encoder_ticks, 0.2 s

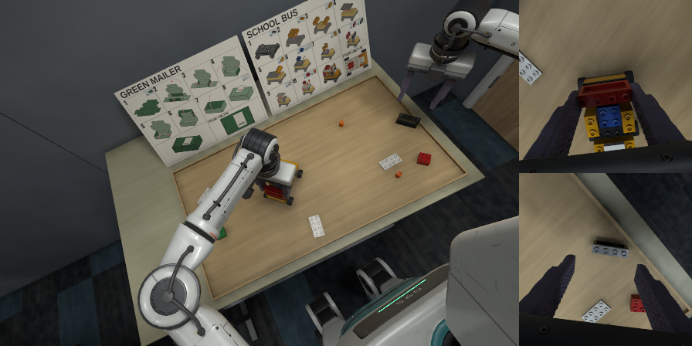R joints 115 62 -111 82 -79 93 76, 492 -429 133, 0 0 -100, -84 -54 0, 78. L joints 109 17 -107 81 110 -82 8, 501 62 103, 0 0 -100, 79 62 0, 63. Torso joints 283. Base. Camera 240 125 811, 42 -7 -90, -50 -85 -17
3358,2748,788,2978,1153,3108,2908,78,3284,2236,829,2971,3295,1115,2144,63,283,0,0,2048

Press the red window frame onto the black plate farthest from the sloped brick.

3358,2748,788,2978,1153,3108,2908,78,3277,2237,828,2973,3289,1121,2146,53,283,0,0,2048
